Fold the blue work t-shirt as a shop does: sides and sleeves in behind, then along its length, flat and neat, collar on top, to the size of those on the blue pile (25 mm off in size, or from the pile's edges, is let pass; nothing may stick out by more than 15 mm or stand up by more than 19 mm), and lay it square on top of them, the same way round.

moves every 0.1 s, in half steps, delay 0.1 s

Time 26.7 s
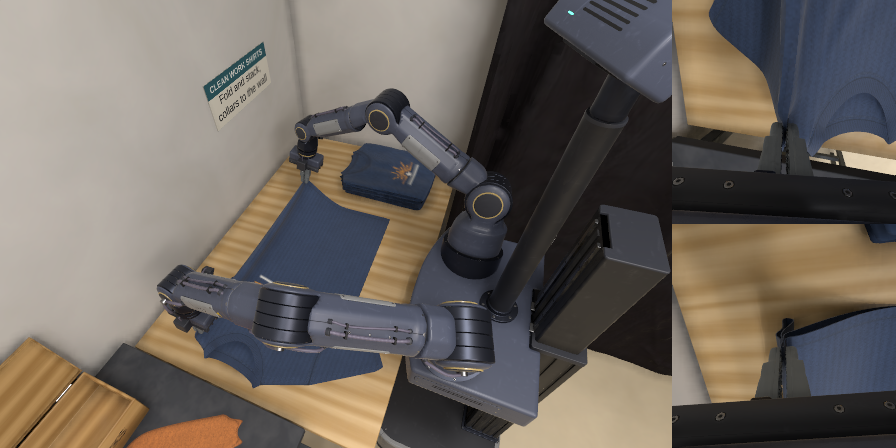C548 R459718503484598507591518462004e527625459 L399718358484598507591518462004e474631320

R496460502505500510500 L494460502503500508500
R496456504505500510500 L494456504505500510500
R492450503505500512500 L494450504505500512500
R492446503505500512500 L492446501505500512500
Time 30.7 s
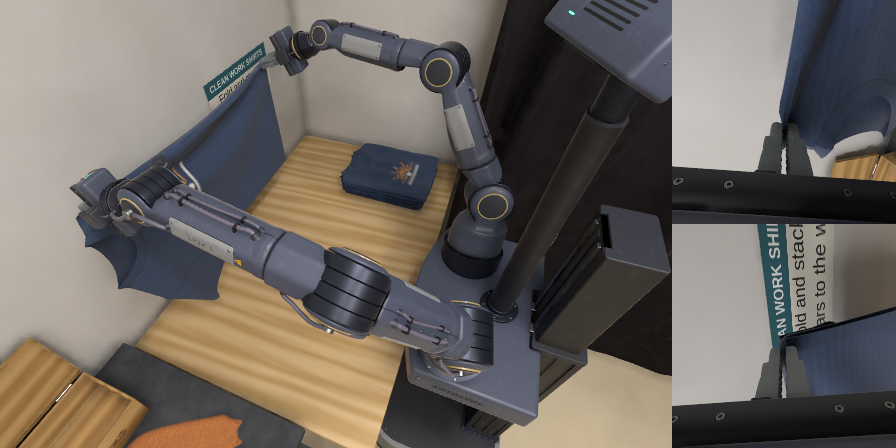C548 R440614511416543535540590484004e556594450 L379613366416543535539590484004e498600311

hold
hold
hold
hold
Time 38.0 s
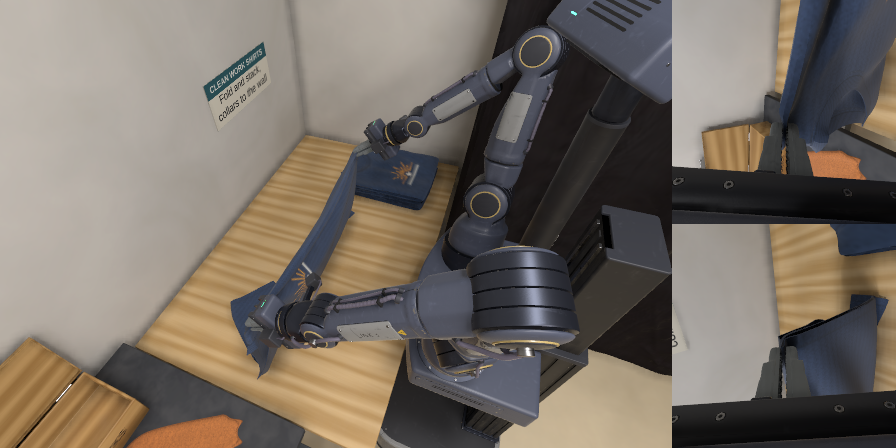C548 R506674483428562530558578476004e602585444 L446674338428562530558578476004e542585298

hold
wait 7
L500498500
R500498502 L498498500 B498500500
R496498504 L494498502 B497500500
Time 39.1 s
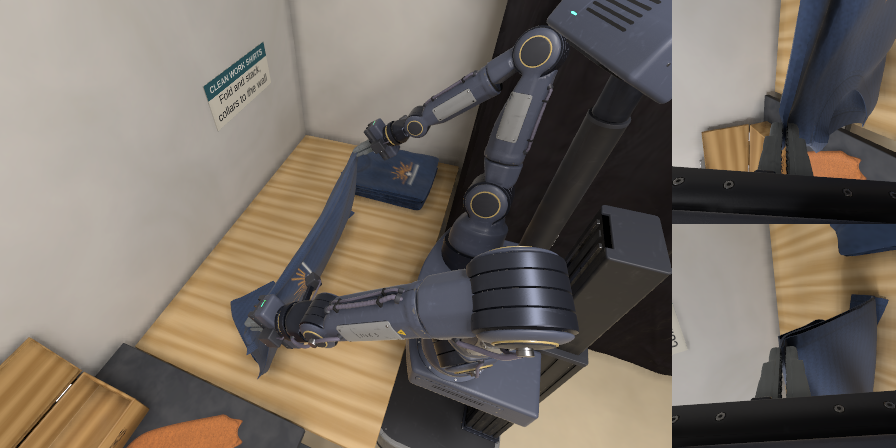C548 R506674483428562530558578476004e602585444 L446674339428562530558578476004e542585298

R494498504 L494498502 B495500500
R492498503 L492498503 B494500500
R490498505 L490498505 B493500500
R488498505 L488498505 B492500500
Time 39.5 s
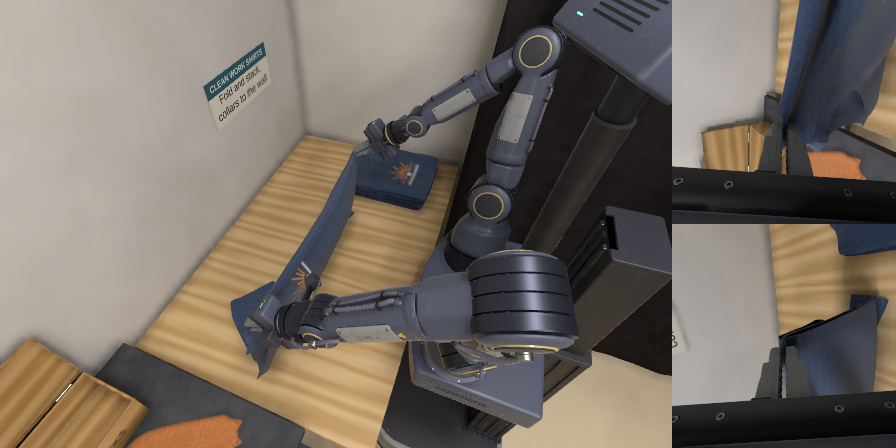C548 R506674484428562530558578476004e602585444 L446674338428563531558578476004e542585298

R485498507 L486498505 B491500500
R485498507 L483498507 B490500500
R483498509500502500500 L481498509 B489500500
R481498511 L481498511 B488500500
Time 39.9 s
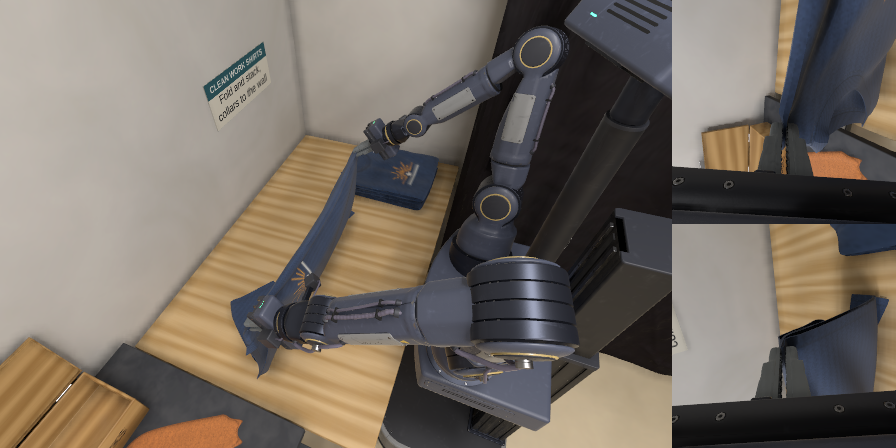C548 R506674484428562530558578476004e602585444 L445674338428562531558578476004e542586296

R479498510 L479498508e477502506 B487500500
R479498510 L477498508e477504506 B487500500
R477500508 L477500508e477504506 B486500500
R477498510 L477498510e477504508 B486500500
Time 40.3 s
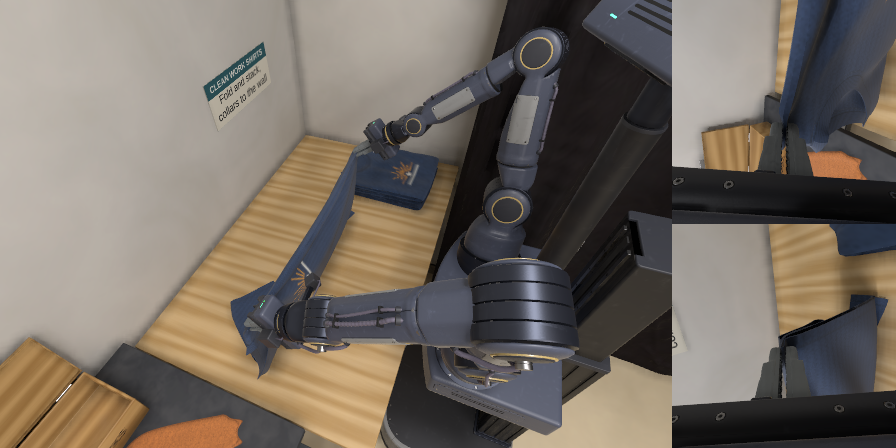C548 R506674483428562530558578476004e603586444 L446674338428562531558578476004e542586296

R477498512 L475498510e477502510 B485500500
R479496510 L477496508e477502512 B486500500
R477500512 L477498512e477504512 B486500500
R475498510 L477498510e479504514 B486500500
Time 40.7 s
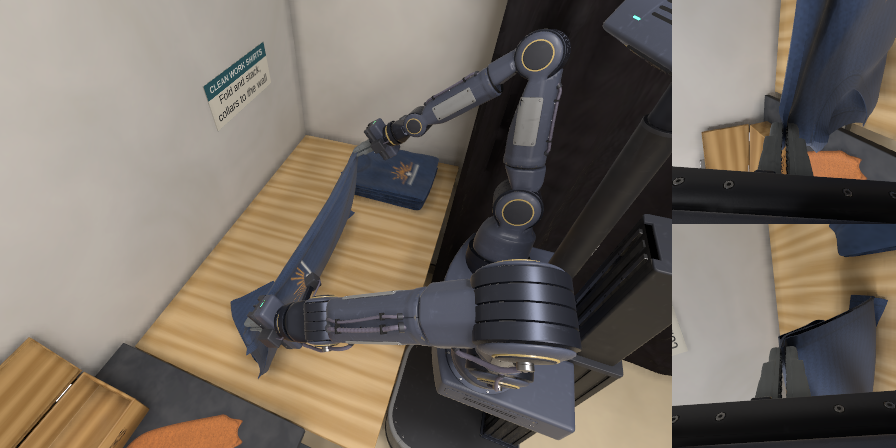C548 R506674484428563530558578476004e603586443 L446674338428562530558578476004e542587296

R477500510 L477498508e479504514 B486500500
R479498508 L479498508e481502515 B487500500
R479498508 L479498508e481504515 B488500500
R479498508 L479500508e481504515 B488500500
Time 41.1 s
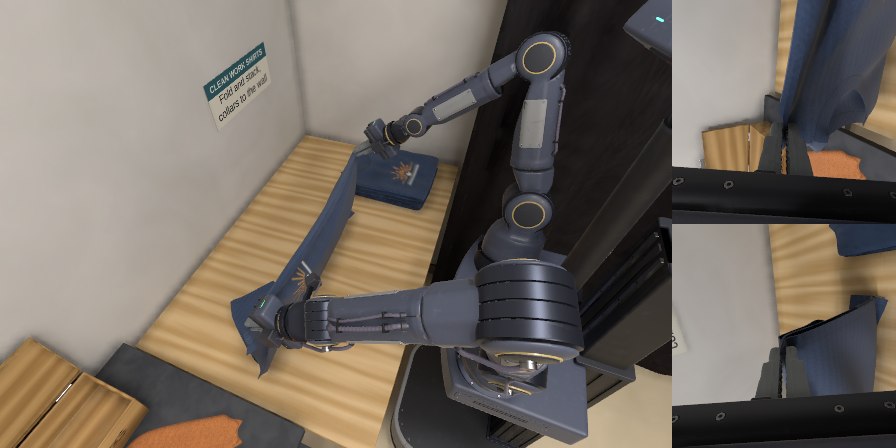C548 R506674483428562530558578476004e604587443 L446674338428563530558578476004e544587296

R481498509 L481498507e483504513 B488500501
R485498509 L483498507 B489500501
R485498507 L485496507 B491500500
R487498507 L486498505 B492500499
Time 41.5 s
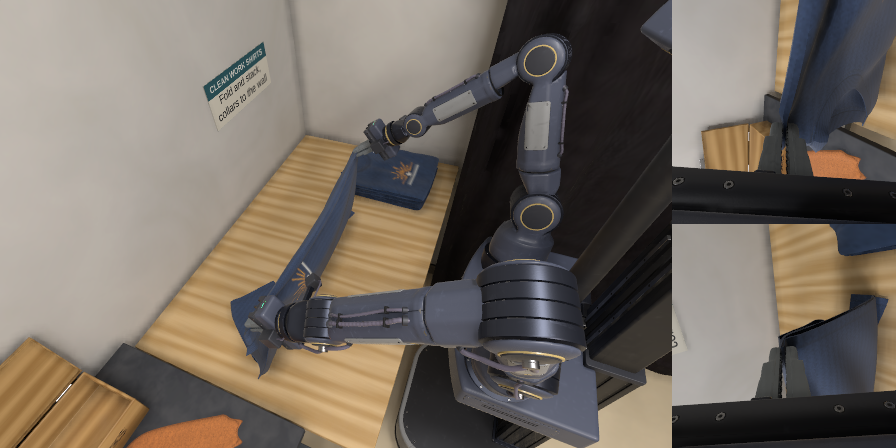C548 R506674483428562530558578476004e604588442 L446674338428562530558578476004e545588297

R490498505 L488500505 B493500500
R494498504 L492498503 B494500500
R494498504 L496496502 B495500500
R496498504 L496498502 B496500500
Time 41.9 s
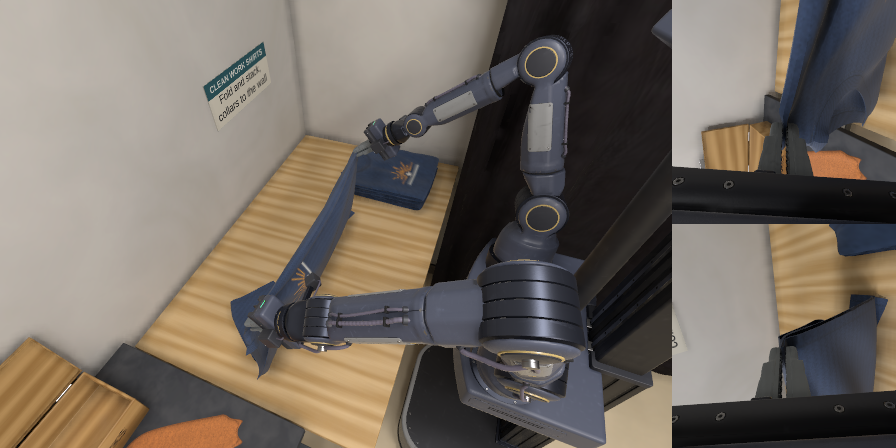C548 R506674483428562530558578476004e605589442 L446674338428562530558578476004e545589297

hold
hold
hold
hold
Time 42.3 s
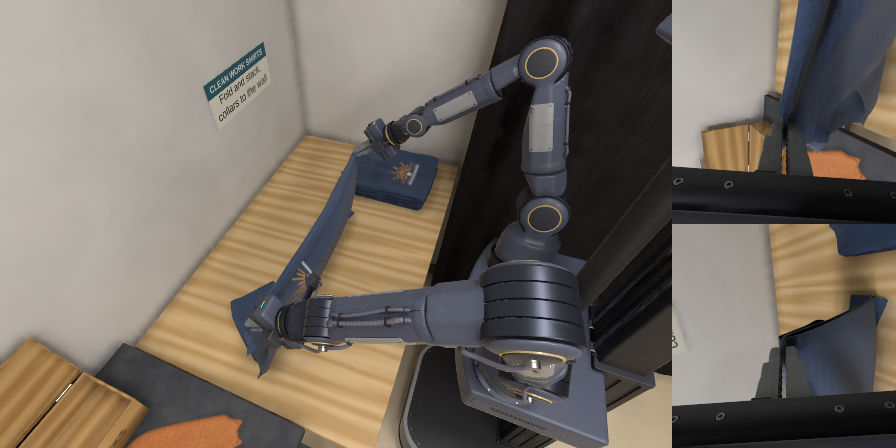C548 R506674483428562530558578476004e605589442 L446674338428562530558578476004e545589297

hold
hold
hold
hold
hold
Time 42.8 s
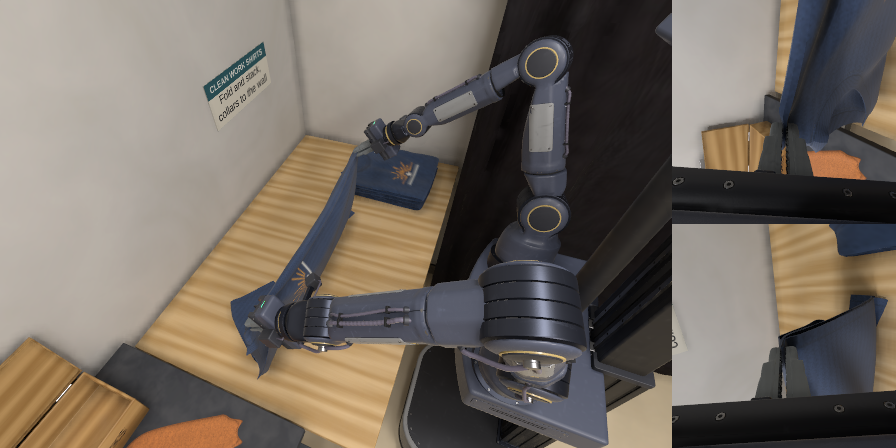C548 R506674483428562530558578476004e605589442 L446674338428562530558578476004e546589297

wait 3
R506502496 L506502496
R512506495 L512506495
R519510493500500498500 L519510493500500498500
R521512492 L521512490
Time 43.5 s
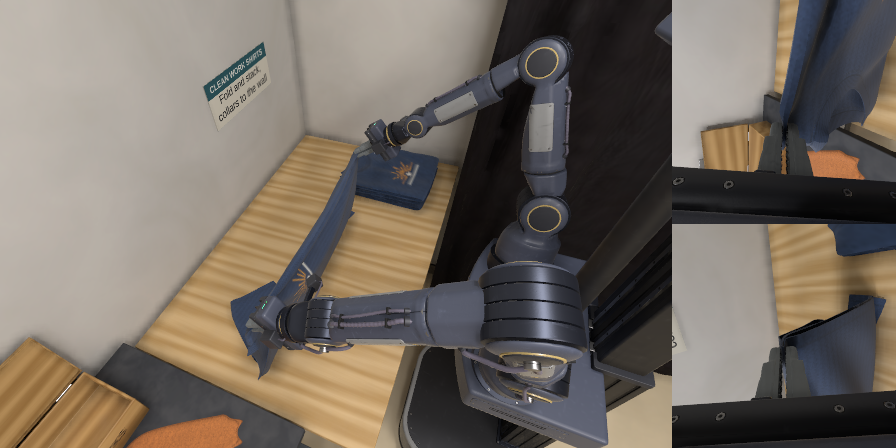C548 R507675483428562530558578476004e606589442 L447675338428562530558578476004e546589296

R525516488498500498500 L525516488498500498500
R529518488 L529518486
R535524487498500498500 L533522487498500498500
R537526485500500496500 L537526483
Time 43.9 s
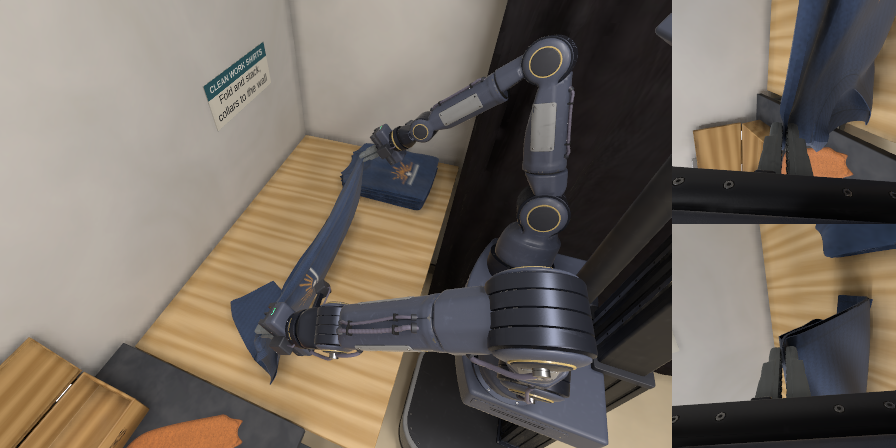C548 R511678481429564530559577475004e608589442 L451678336429564530559577475004e547589294

R539528483500500496500 L539530483498500496500
R542530481498500496500 L544532481
R548536482 L546534482498500496500
R548538482498500496500 L548536478498500496500
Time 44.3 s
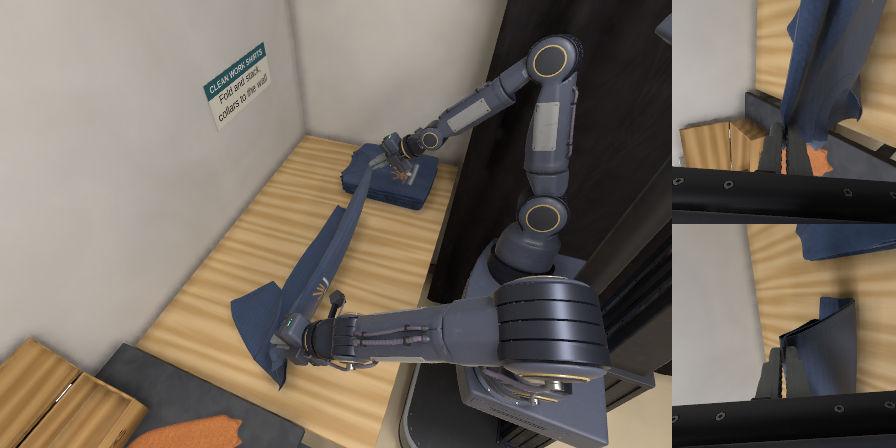C548 R519685478430566529561576475004e610588442 L459685333430566529560575475004e549589292

R550540480498500496500 L548540478498500496500
R548540480498500496500 L548542478498500496500
R550542480498500496500 L550542480498500496500
R552544478496500494500 L550544480498500496500
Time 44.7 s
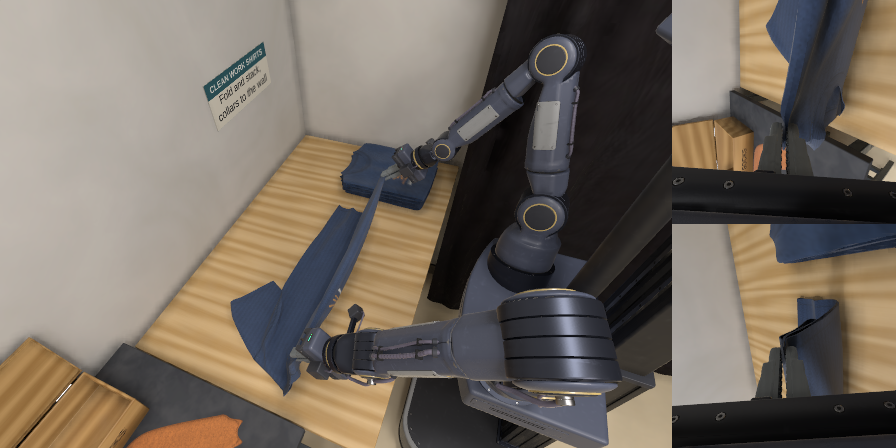C548 R529693474432568529562574474004e612589443 L469693329432568528563573474004e549590289

R552546478496500494500 L550546478498500494500
R550546480498500494500 L550546478498500494500
R550548480498500494500 L550546478496500496500
R550548480 L548548480496500496500
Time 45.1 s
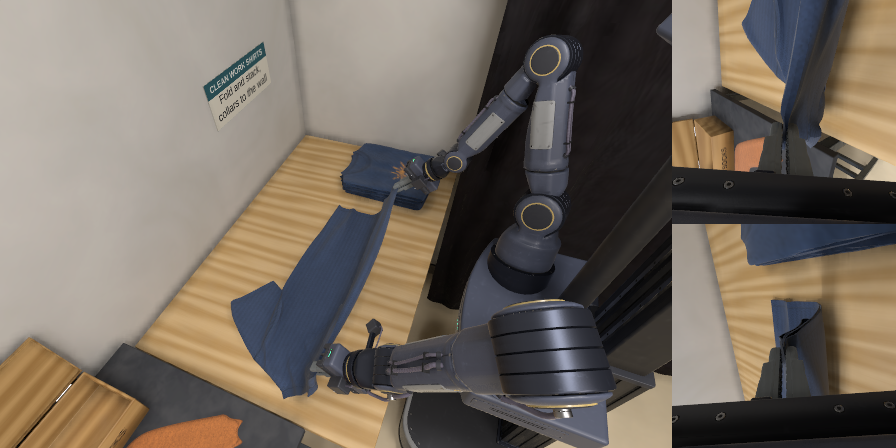C548 R539703469435571527565571473004e611591446 L479703324435571528565571473004e547591287

R548548480498500496500 L546548480498500494500e469522483
R546548482496500494500 L546548480498500494500e467526481
R544546481496500494500 L544546479498498496500
R544548481498500494500 L544548481496500496500
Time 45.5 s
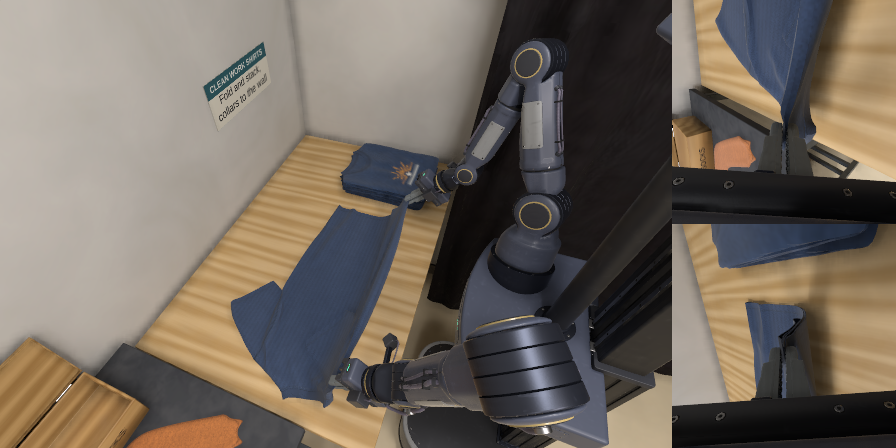C548 R549713465437573526568568472004e606594451 L489713320438574527568568472004e540596284

R541546483498502494500e463534533 L541546483496500494500
R537544483e465536535 L539544483
R537544485498500496500e469540538 L535544483498500496500
R535544485498500496500 L535544485498500496500
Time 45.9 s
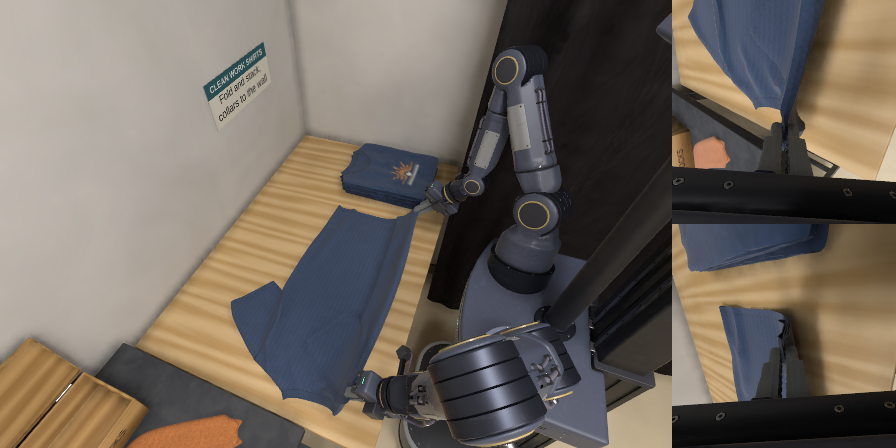C548 R557723462440576526570565471004e600601459 L497723317440576525570565471004e532602281

R533540489498500496500 L531540486498500496500
R529538488498500496500 L529538486498500496500
R527536490498500496500 L527536488498500496500
R525534490498500496500 L525534490498500496500
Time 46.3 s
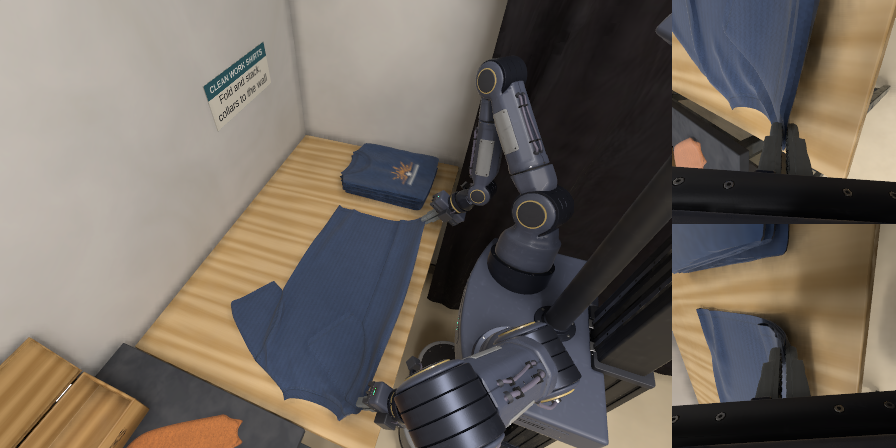C548 R563730460442578525572563470004e595611466 L503730315442578525572563470004e524612278

R523530492498500496500 L521530492498500496500
R519528491498500496500 L519528491
R517526493 L517524493498500498500
R514522495498500498500 L515522493
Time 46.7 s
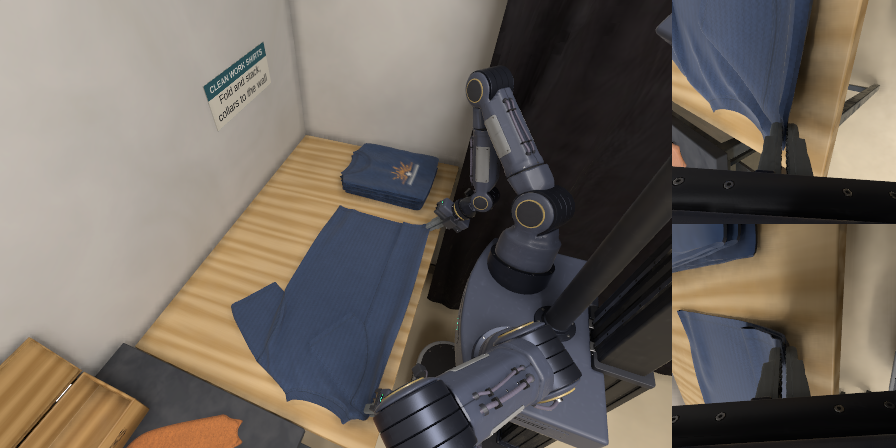C548 R568737458444580523574560469004e592619472 L507737313445580524574560469004e518620276

R512518495498500498500 L510518495498500498500
R508514497 L508514495
R506512496500500498500 L506512496
R506510498 L506508498500498498500
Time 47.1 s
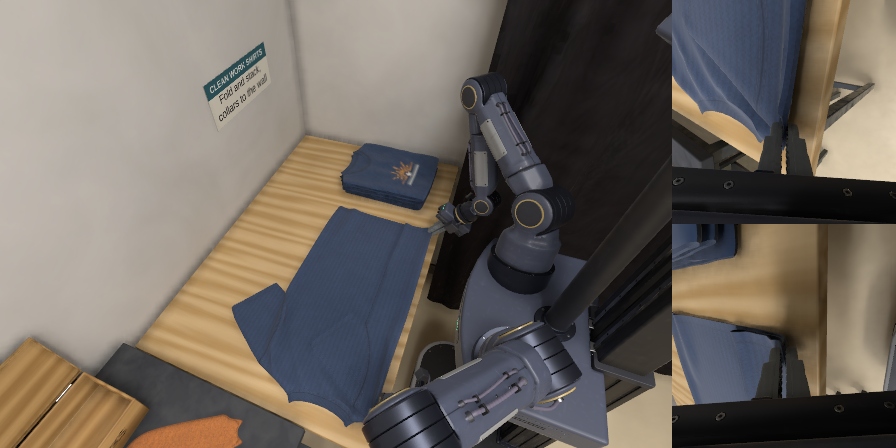C548 R570742457446581523575559469004e590624475 L510742312446581523574559469004e515625275

R504504498 L504504498
L502500500500500500500
hold
hold
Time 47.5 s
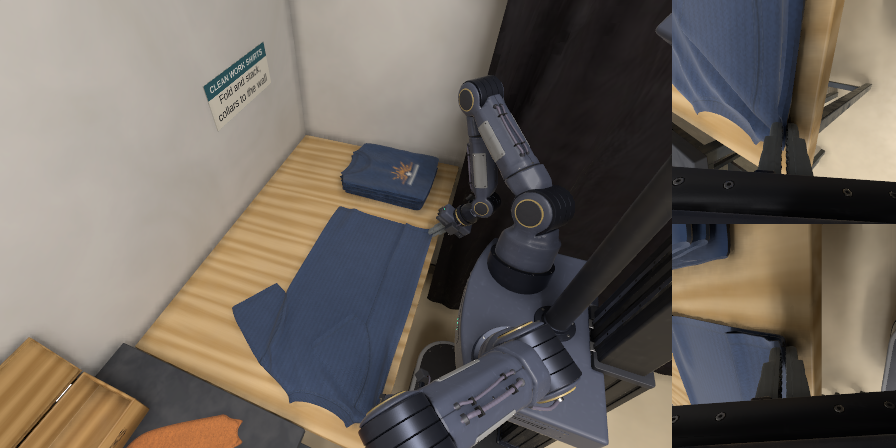C548 R571744457446581523575559469004e590626476 L510744311446581523575558469004e515627275

R502500500500500500516 L502500498500500500516
hold
hold
L502498500
hold
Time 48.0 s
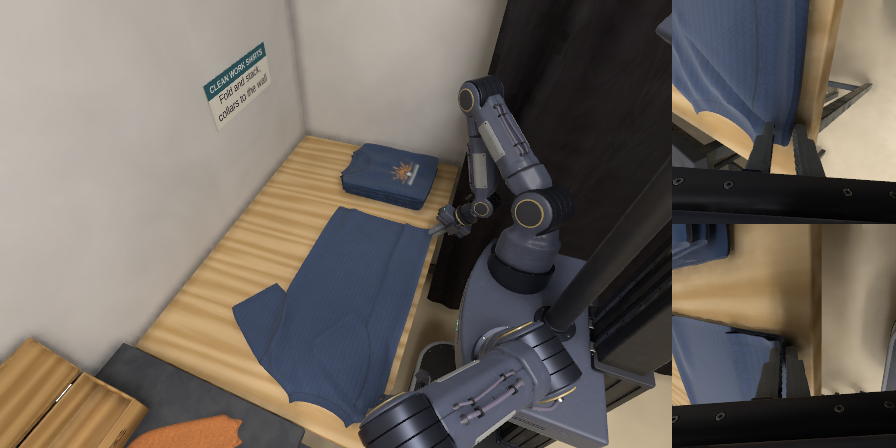C548 R571744457446581523575559469006e590626476 L510744311446581523575558469020e515627275

hold
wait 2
R504494498 L504494498
R508488497 L508488497
R515480493500500498500 L514480495500500498500
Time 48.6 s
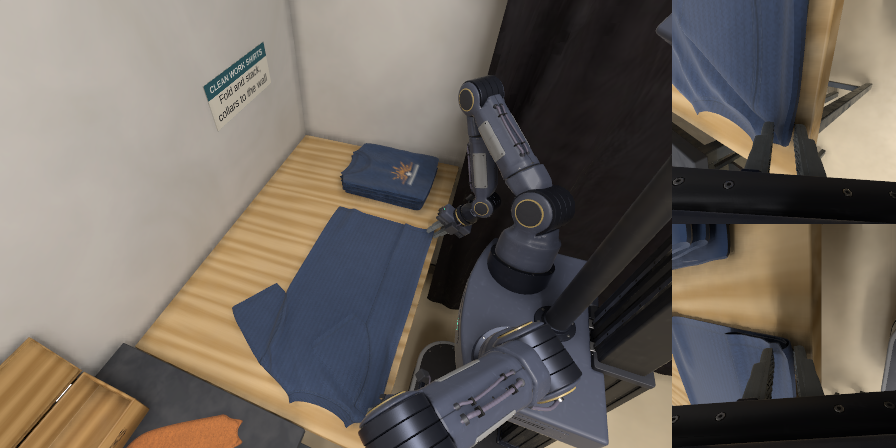C548 R571743457446581523575558469020e590626476 L511743311446581523575558469020e515626275

R517472491498500498500 L517474493498500498500e525464494
R517464493496500496500 L517466491496500496500
R515462493497500492500 L517460493497500492500
R508456497497500490500 L508456497497500490500
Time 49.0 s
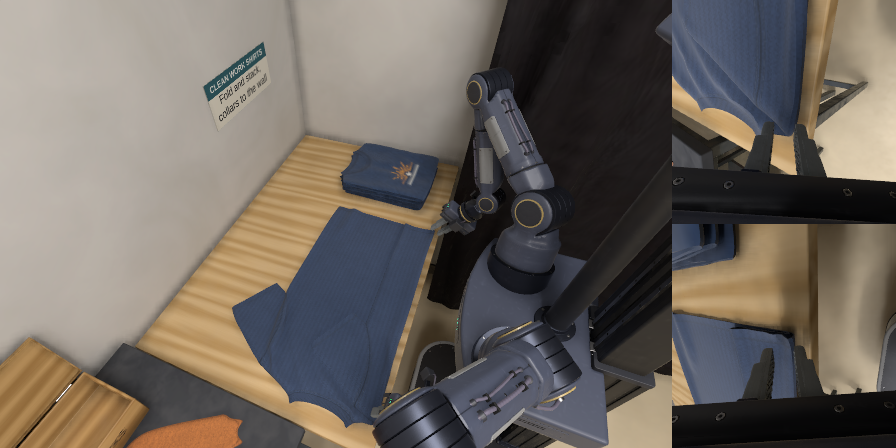C548 R573739455447582522576557468020e594619473 L513739310447582522576557468020e520619274

R504454498495500488500 L502454498495500488500
R498454502493500487500 L496454500493500487500
R494460504495500488500 L496458504495500488500
R494474502497500492500 L496474504
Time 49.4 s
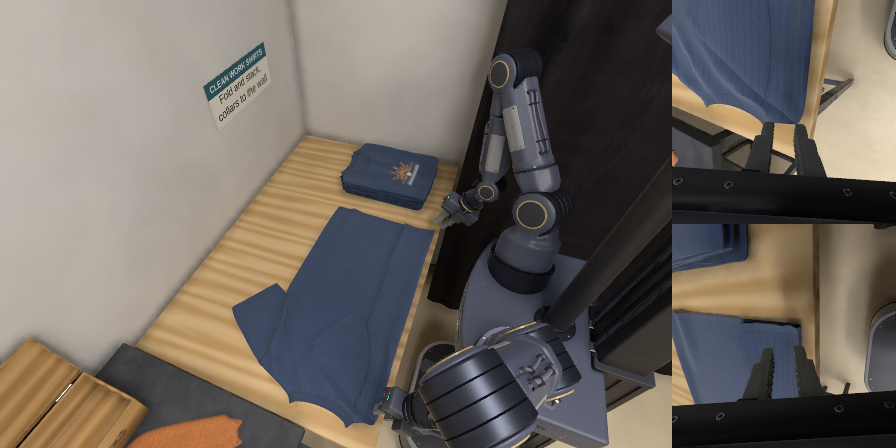C548 R574729455455587519580549466020e602602460 L514729310455587519580549466020e533602281

R498490500
L500498500500500498500
hold
hold
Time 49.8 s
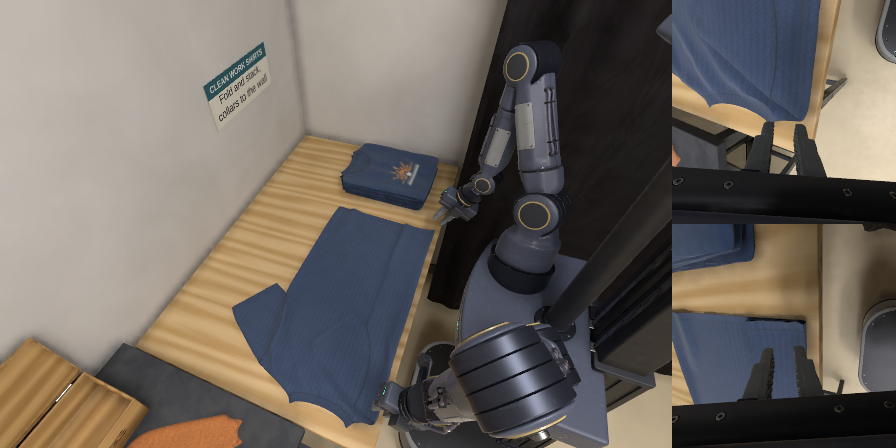C548 R573726455458589518582545466020e605596454 L513726310458589518582545466020e539597283

L502500498 B501500500
B509500500
B524500500
B540500500
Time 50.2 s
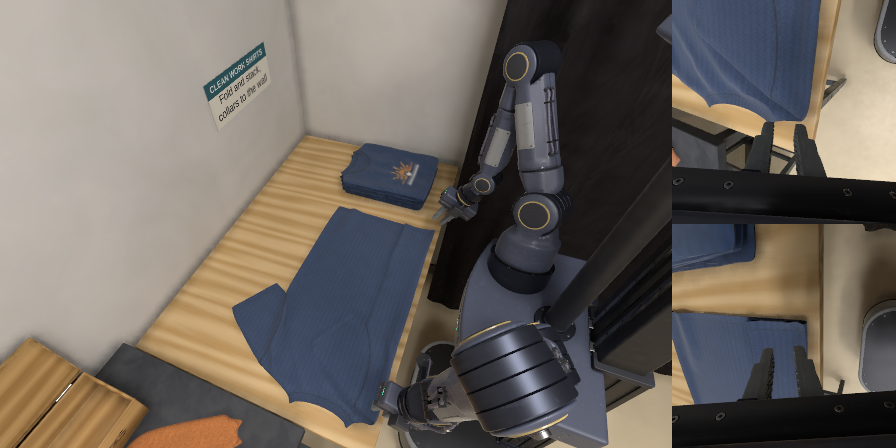C548 R573726456458589518582546466020e604596454 L513726310458589518582546466020e538597284

B548500500
B547500500
B538500500
B522500500
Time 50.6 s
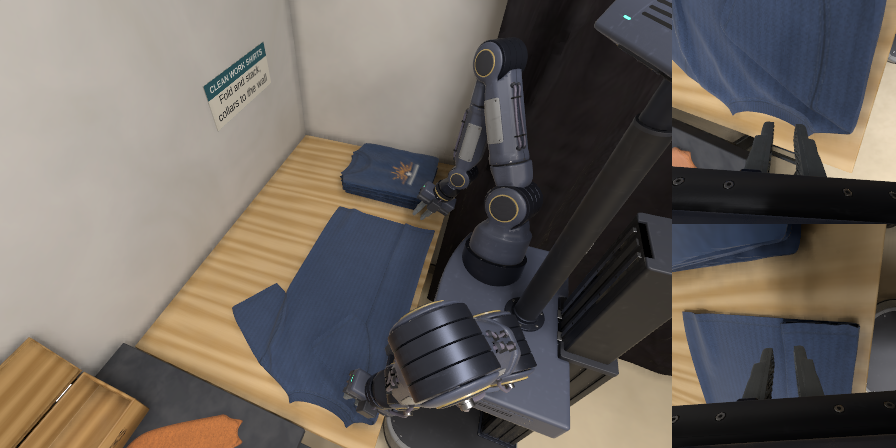C548 R555726463458589518582545466020e587596461 L495726318458589518582545466020e521597290

R508496497
L506496496500500502500
L502498498
hold
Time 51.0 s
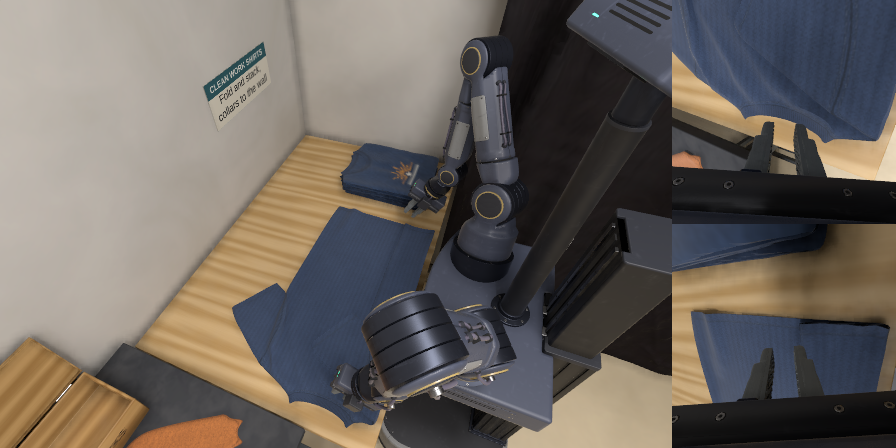C548 R551726464458589518582546466020e583596463 L491726319458589518582546466020e516597292

hold
hold
hold
R498496502500500500520 L496498506500500500520
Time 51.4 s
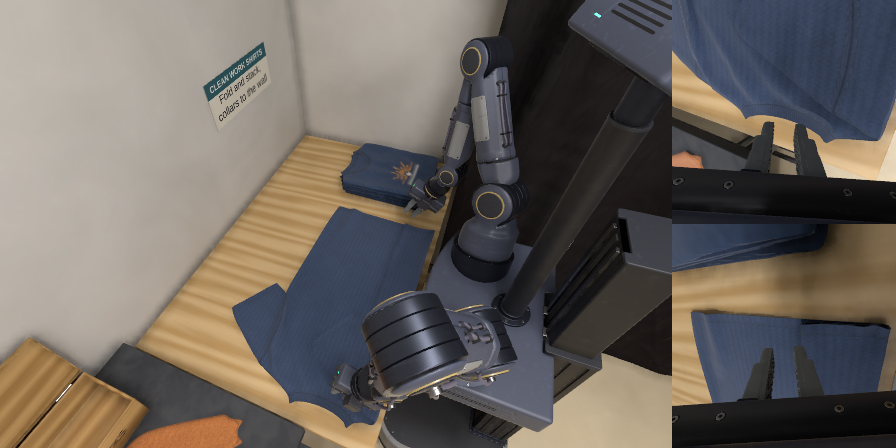C548 R551726465458589518582545466020e582596463 L490726320458589518582545466020e516597293

R490494505498500498500 L487496511498500498500
R483494507498500496500 L478492520498500496500
R479492508498500494500 L472490526498500494500
R475490512498500494500 L465488531498500494500
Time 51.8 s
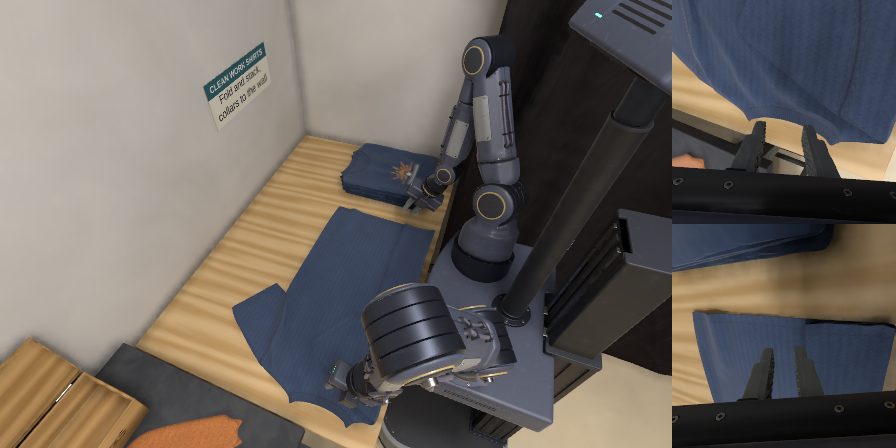C548 R549725466460590517583544465025e582595462 L488725322459590517583544466040e516596296

R471488514496500494500 L459488535496500494500
R465486517497500492500 L452488542497500492500
R461486517497500492500 L448488546497500492500
R456488519495500492500 L444488550497500492500
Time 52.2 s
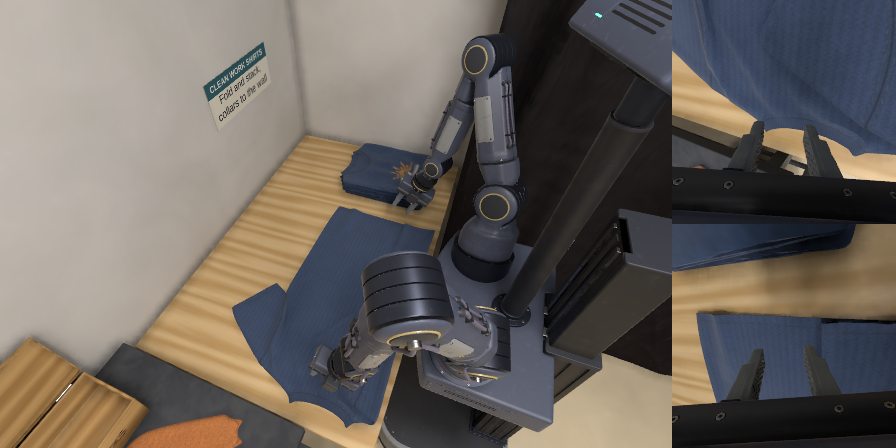C548 R543723468463592516585540464040e581593457 L480723328463592515585540465040e515593306

R456490521495500490500 L442488554495500490500
R452490520495500490500 L435490557495500490500
R448494522497500490500 L431492559495500490500
R446498524495500488500 L429498561495500488500
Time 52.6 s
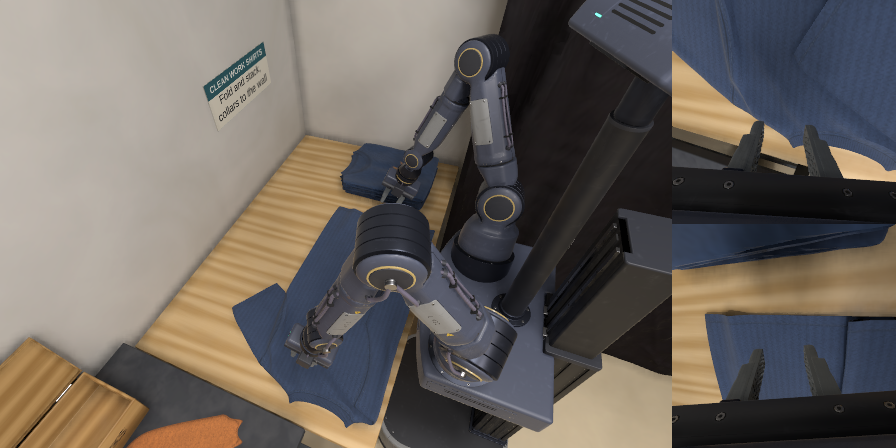C548 R534721472470595512587532463040e575592454 L468721339470595512587532464040e512593324

R448502522495500488500 L431502563495500488500e473534584
R446508524495500488500 L429508565495500490500e467544582
R446512524495500488500 L429512563495502490500e464552573
R446516522495500490500 L429518561495500488500
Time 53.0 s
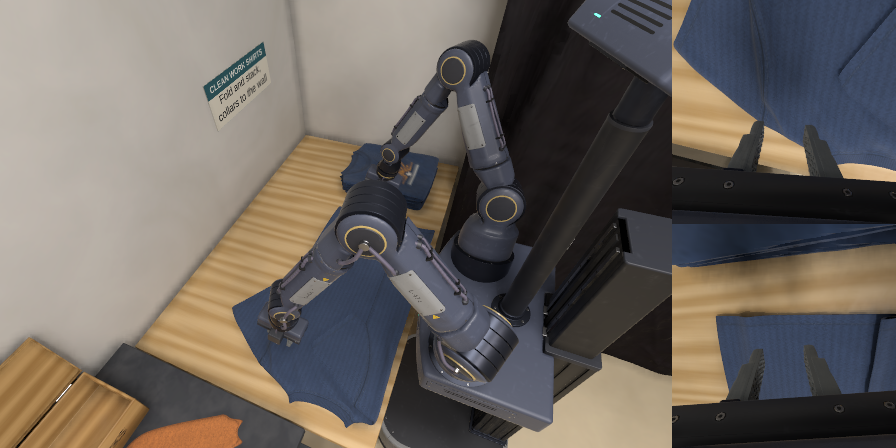C548 R521722478480598509590522462040e565595453 L451721353480598508590522463040e507599342

R450520520495500490500 L431520557495500490500
R452522522497500490500 L435522555497500490500
R452524520497498490500 L437524555497500490500
R456526519497498492500 L442526550497500492500
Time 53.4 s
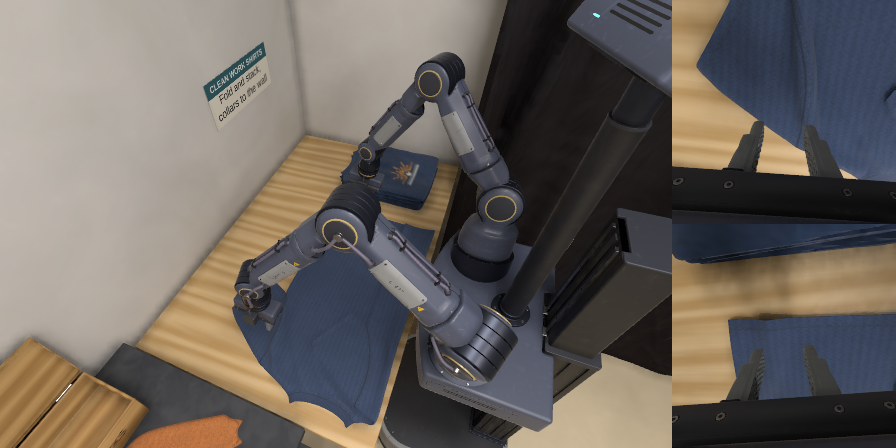C548 R510726483488599505591513461040e554603455 L436726366489599505592512462040e498613353

R459526517497500492500 L444526548497500492500
R465524515497500492500 L450524542497500492500
R467522513497500492500 L455522539496500494500
R473518514496500494500 L461520533498500496500
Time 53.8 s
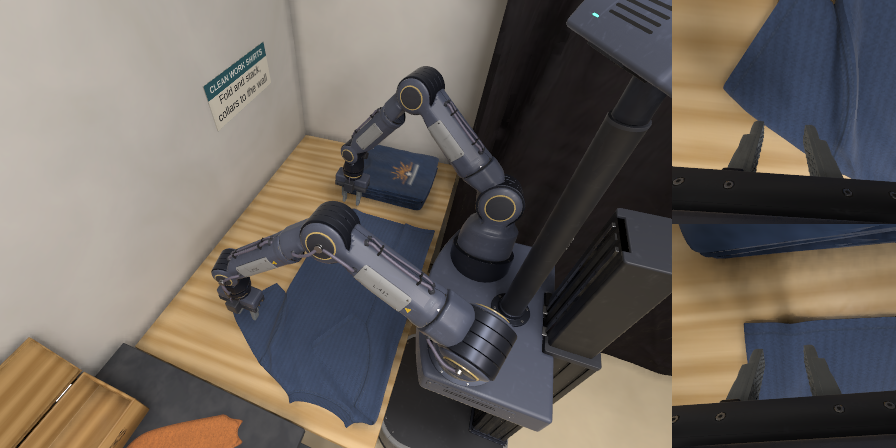C548 R501732486495600502592505462040e544612457 L424731376496600502592504462040e490629359

R477516510498500496500 L468516528498500496500
R483512507498500498500 L476512520
R486508503500500498500 L483508517500500498500
L491504507
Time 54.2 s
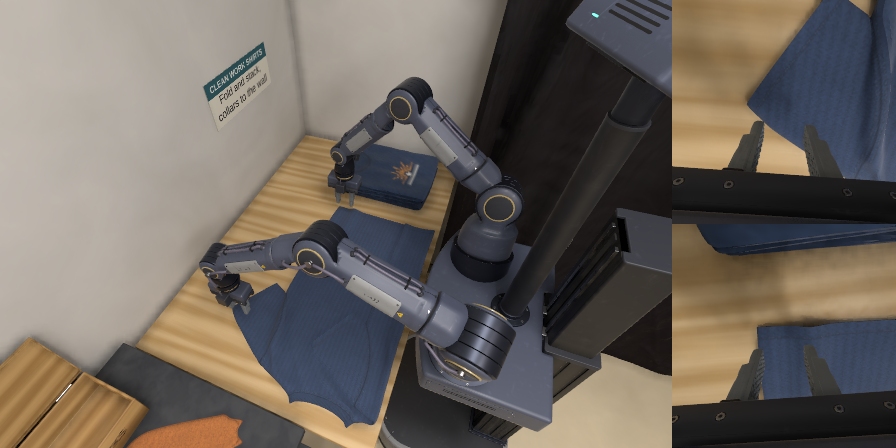C548 R496735488499600500592501462040e539618458 L418735382499600500592501462040e485642361

R498500500500500500500
L502498498
hold
R502500498 L502500500
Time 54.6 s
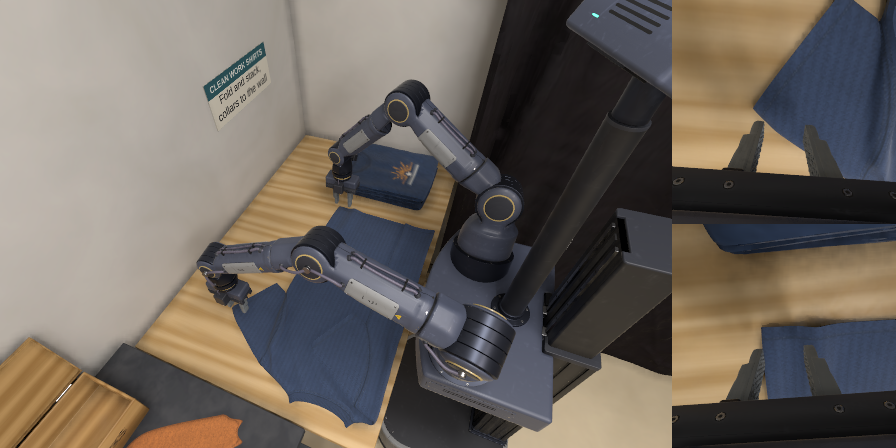C548 R494736489500600500592500462040e539619458 L416736383500600500592500462040e484645361

R502508498 L502508500
R502518498 L504518504
R500530500 L505532508
R500538500e489532515 L505540512
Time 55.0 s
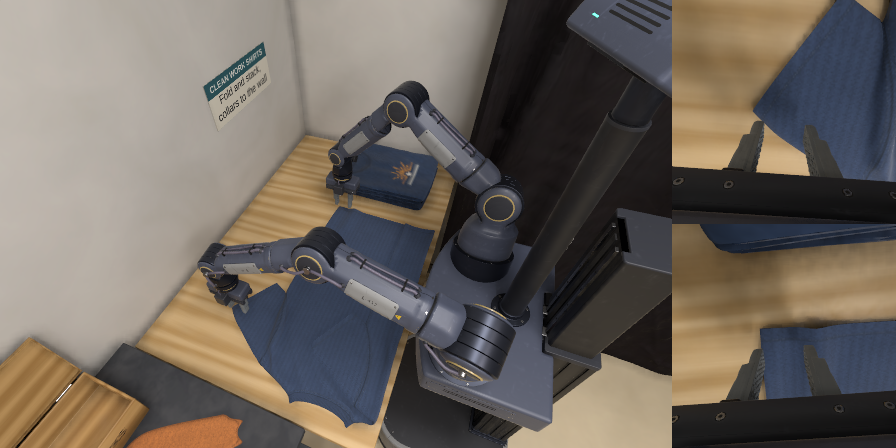C548 R495738489500600500592500462040e538621459 L416738384500600500592500462040e484647361

R500536500 L505536512
R500526500 L505526508
R500516498 L504516504
R502510498 L504510500
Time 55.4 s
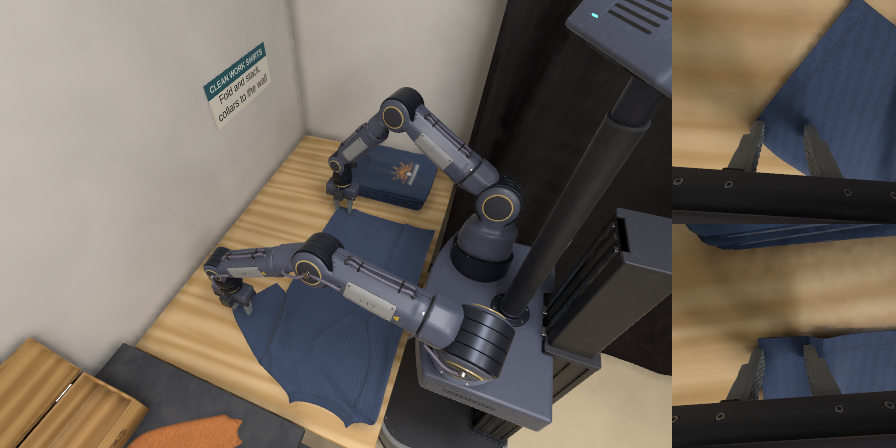C548 R494745489500600500592500462040e536626461 L416745387500600500592500462040e484653362

R502506498 L502506498
R502506498 L502504498
hold
hold
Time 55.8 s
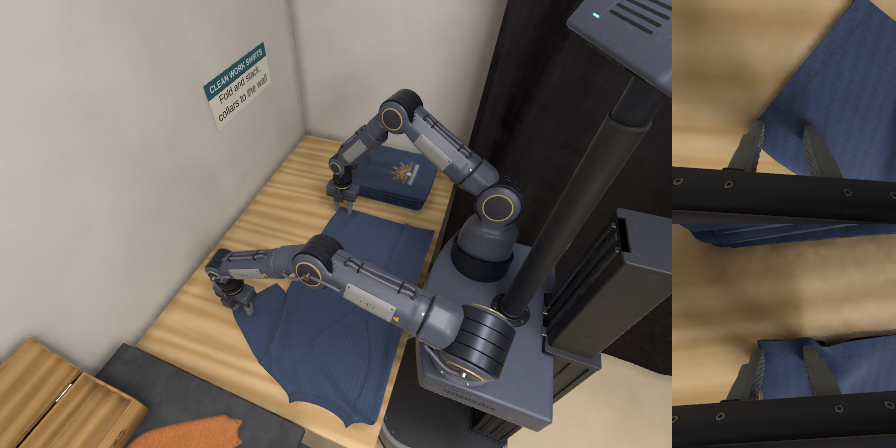C548 R494747489500600500592500462040e535627461 L416747387500600500592500462040e484654362

R502504498500500500497 L502504498500500500497
hold
hold
hold
R502504498500500500497
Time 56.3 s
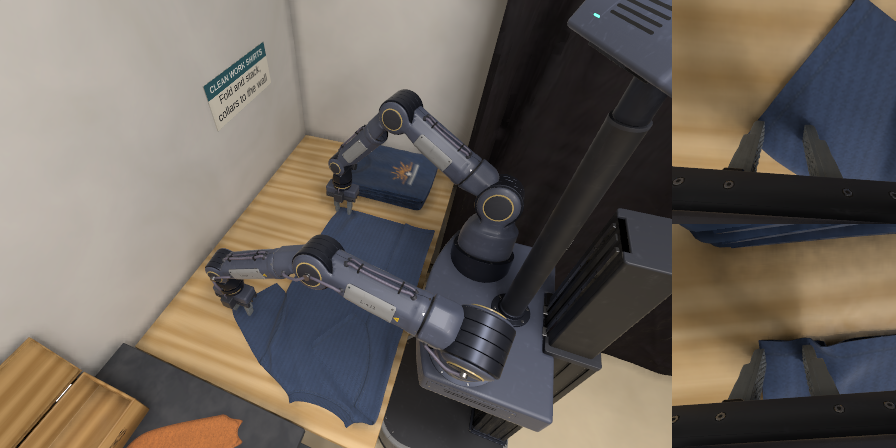C548 R494747489500600500592500462037e535627461 L416747387499600500592501462037e483654362

L502504498500500498497
R500504498500500500497
L504504498500500500497
R500504498500500502497
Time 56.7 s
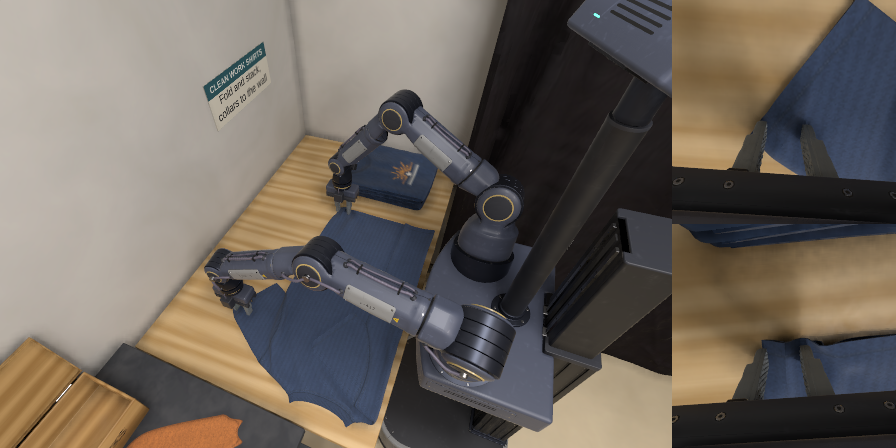C548 R494747489500600500592500462032e535627461 L416747387500600500592500462035e483655362

L504504496500500500497
R502504498500500500497
L502504498500500500497
R502504498500500500497
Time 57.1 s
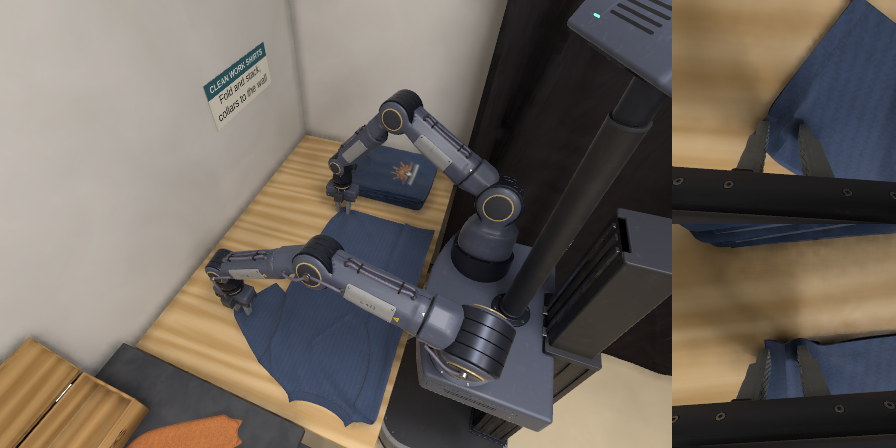C548 R494747489500600500592500461027e535627461 L416747387500600500592501462027e483654362

L502504498498500500497
R502504498500500500497
L502504498500500500497
R502504498500500500497
